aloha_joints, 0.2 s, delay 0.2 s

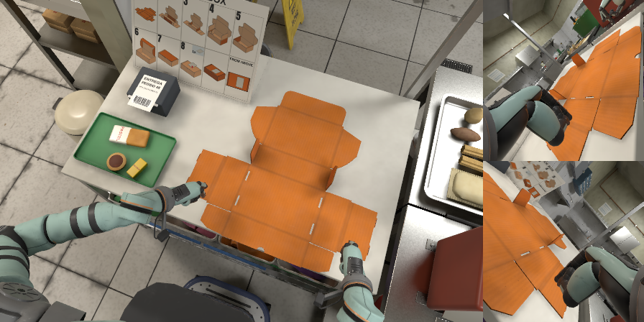R joints -4 58 -28 127 17 -52 68, 382 -272 62, 30 5 -95, 94 15 30, 0, tips 18 37 68, 15 39 104, 5 37 62. L joints 13 48 -42 123 31 -49 42, 392 124 65, 25 -18 -95, -77 56 -31, 0, tips 18 -37 67, 14 -41 105, 5 -37 62. Torso joints 354. Base. Camera 181 -88 978, 35 15 -93, 36 -93 -2
[0.232, 0.832, -0.736, 2.145, 0.542, -0.863, 0.738, 0.00, 0.018, -0.037, 0.067, 0.014, -0.041, 0.105, 0.005, -0.037, 0.062, -0.072, 1.017, -0.490, 2.219, 0.291, -0.915, 1.191, 0.00, 0.018, 0.037, 0.068, 0.015, 0.039, 0.104, 0.005, 0.037, 0.062, 0.354, 0.000, 0.000, 0.000]

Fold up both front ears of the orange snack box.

[0.229, 0.831, -0.737, 2.145, 0.539, -0.863, 0.738, 0.00, 0.018, -0.037, 0.067, 0.014, -0.041, 0.105, 0.005, -0.036, 0.063, -0.076, 1.018, -0.488, 2.222, 0.289, -0.915, 1.191, 0.00, 0.018, 0.037, 0.068, 0.014, 0.040, 0.104, 0.005, 0.036, 0.063, 0.354, 0.000, 0.000, 0.000]
